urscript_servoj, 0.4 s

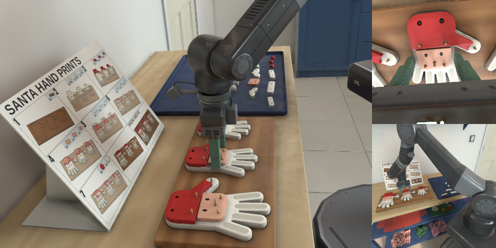R joints -20 61 66 0 54 44, 659 146 50, 0 0 -100, -41 -91 0, 71. Torso joints 455. Base. Camera 837 841 497, -14 -88 -46, -97 21 -10
servoj([-0.3435, 1.0621, 1.1437, 0.0039, 0.9352, 0.7651])
rq_move(91)
set_torso([0.455])
set_base([0.000, 0.000, 0.0000])

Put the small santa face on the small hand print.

servoj([-0.3130, 0.9651, 1.2111, 0.0035, 0.9648, 0.7350])
rq_move(100)
